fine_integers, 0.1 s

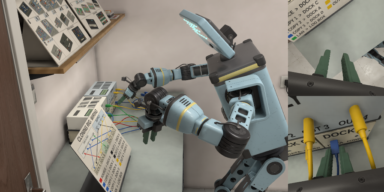R 720 -394 48, 69 -2 -72, -3 -100 0, 16. L 435 408 224, 19 -22 -96, -75 -66 0, 26. Base. Camera 278 1609 900, 13 -92 -37, -99 -12 -5
71958,-39386,4800,29044,-405,11728,1583,43480,40773,22359,27277,-12300,4084,2583,0,0,0

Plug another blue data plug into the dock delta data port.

72593,-39354,4795,29007,-382,11805,24,43652,40754,22294,27275,-12297,4061,2583,-33,3,-2
